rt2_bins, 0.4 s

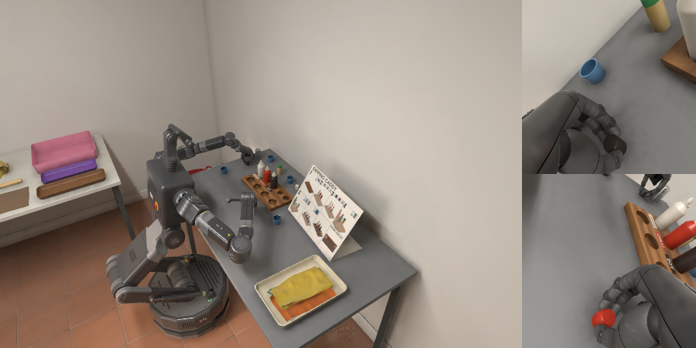R 380 -182 21, 0 0 -100, 51 86 0, 15, tips 16 32 124, 23 62 125, 6 62 125, -10 40 61, -21 40 55. L 620 260 27, 1 0 -100, -98 18 -1, 14, tips 15 -32 124, 24 -61 126, 5 -61 125, -10 -40 61, -21 -40 55. Base. Camera -231 -1437 1281, 40 71 -58, 86 -50 -2

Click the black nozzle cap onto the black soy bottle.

0 128 128 128 128 128 128 255 128 129 127 128 127 128 128 128 128 128 129 126 128 129 126 128 123 166 128 128 127 254 129 125 127 128 129 127 128 129 127 128 128 126 127 128 126 128 128 128
